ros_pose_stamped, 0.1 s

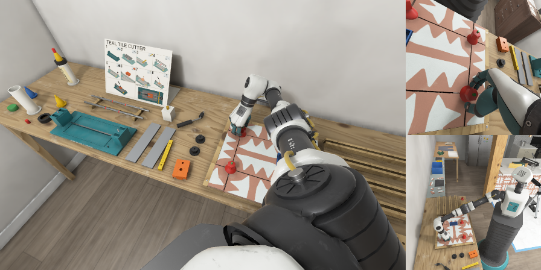R 380 -573 49, 3 -28 -96, -8 96 -28, 39, tips 15 19 124, 24 74 125, 6 74 125, -10 40 66, -21 39 60. Base. Head -40 50. Camera 51 -56 707, 49 -41 -77, -64 -77 0
pose: {position: {x: 0.3797, y: -0.5733, z: 0.0494}, orientation: {x: -0.041, y: 0.989, z: -0.140, w: 0.007}}
gripper: {position: 0.0394}
thumb: {thumb_x: 0.0150, thumb_y: 0.0195, thumb_z: 0.1243}
index: {index_x: 0.0239, index_y: 0.0739, index_z: 0.1253}
middle: {middle_x: 0.0062, middle_y: 0.0739, middle_z: 0.1254}
ring: {ring_x: -0.0098, ring_y: 0.0402, ring_z: 0.0659}
little: {little_x: -0.0211, little_y: 0.0390, little_z: 0.0598}
base: {forward: 0.0000, left: 0.0000, turn_left: 0.000}
head: {pan: -0.698, tilt: 0.871}

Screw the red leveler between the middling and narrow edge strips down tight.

pose: {position: {x: 0.3789, y: -0.5738, z: 0.0492}, orientation: {x: -0.291, y: 0.946, z: -0.137, w: 0.039}}
thumb: {thumb_x: 0.0152, thumb_y: 0.0192, thumb_z: 0.1243}
index: {index_x: 0.0238, index_y: 0.0735, index_z: 0.1253}
middle: {middle_x: 0.0062, middle_y: 0.0744, middle_z: 0.1254}
ring: {ring_x: -0.0099, ring_y: 0.0406, ring_z: 0.0650}
little: {little_x: -0.0208, little_y: 0.0388, little_z: 0.0598}
base: {forward: 0.0000, left: 0.0002, turn_left: 0.000}
